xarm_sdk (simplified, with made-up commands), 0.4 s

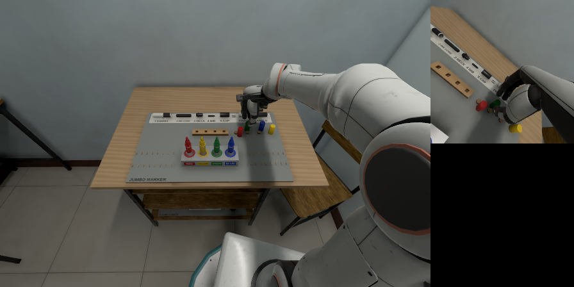R 601 187 897, -1 1 -100, 92 40 0, 27, tips 22 42 177, 33 90 178, 9 90 178, -14 57 94, -30 56 84. Camera 15 177 1435, 61 16 -78, 26 -97 0
arm.set_servo_cartesian([601.5, 186.9, 896.9, -179.7, -0.5, 113.3])
arm.set_gripper_position(166)
arm.move_thumb(21.6, 42.4, 176.7)
arm.move_index(33.4, 90.4, 178.1)
arm.move_middle(9.0, 90.3, 177.8)
arm.move_ring(-13.9, 57.2, 93.8)
arm.move_little(-29.9, 55.9, 84.5)

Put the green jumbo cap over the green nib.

arm.set_servo_cartesian([601.7, 185.9, 876.1, -180.1, -0.5, 113.2])
arm.set_gripper_position(164)
arm.move_thumb(21.7, 42.5, 176.8)
arm.move_index(33.3, 90.5, 178.0)
arm.move_middle(9.0, 90.0, 177.5)
arm.move_ring(-13.5, 57.3, 93.6)
arm.move_little(-29.5, 55.9, 84.5)
